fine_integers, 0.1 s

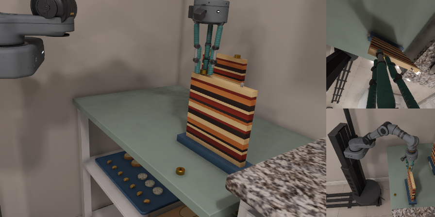R 649 -106 264, 0 0 -100, 100 2 0, 31. Base. Camera 312 -924 442, 24 91 -34, 97 -23 5
64918,-10598,26431,-21966,-22458,106,3067,0,0,0

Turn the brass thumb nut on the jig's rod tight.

64918,-10598,26431,-18077,-25705,105,3071,-18,-10,1
